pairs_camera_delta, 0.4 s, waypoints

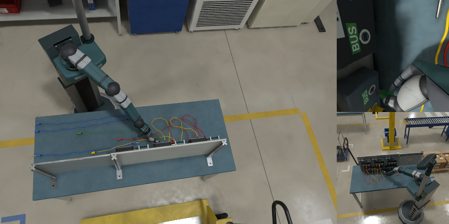R -63 248 1905, 86 49 -14, -13 48 87, 0, tips 15 36 123, 16 59 125, 7 45 63. Base. Camera 2802, 11 -37 -92

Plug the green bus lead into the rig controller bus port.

position x=+1 y=+14 z=-7 rotation rx=+0.4 ry=-0.1 rz=+1.4 grip=-1 thumb thumb_x=+5 thumb_y=+32 thumb_z=-16 index index_x=+6 index_y=-32 index_z=-17 middle middle_x=+0 middle_y=+0 middle_z=+1 | base forward=+0 left=+0 turn_left=+0.0
